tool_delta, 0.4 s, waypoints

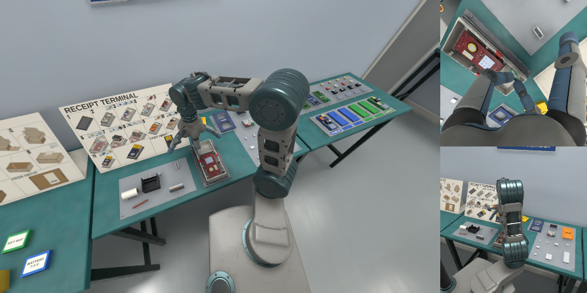R -110 545 413, 0 100 0, -39 0 92, 5, tips 0 -12 157, 111 0 148, 0 12 157, -112 0 148. Base. Camera 636, 0 81 59, 100 0 0

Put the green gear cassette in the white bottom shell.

R499500509500500500495t500502499i500500500m500496498r500500500 B500500500
